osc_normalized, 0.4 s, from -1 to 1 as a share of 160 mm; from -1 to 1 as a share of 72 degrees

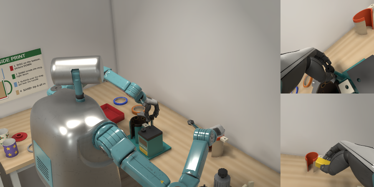R 537 -301 241, 29 58 -76, 95 -25 17, 19, tips 15 29 124, 21 63 125, 4 63 125. L 518 111 163, 0 0 -100, -100 -8 0, 27, tips 13 -25 125, 24 -67 126, 6 -67 125. Base. Camera -464 -1164 1172, 51 72 -47, 80 -60 -5

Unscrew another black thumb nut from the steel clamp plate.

[0.000, 0.000, 0.000, 0.000, 0.000, 0.000, 0.92, 0.000, 0.000, 0.000, 0.000, 0.000, 0.000, 0.000, 0.000, 0.000, -0.006, 0.001, -0.003, 0.008, 0.002, -0.569, 0.34, 0.007, 0.003, 0.000, 0.000, -0.006, 0.000, 0.006, -0.006, 0.000, 0.000, 0.000, 0.000]
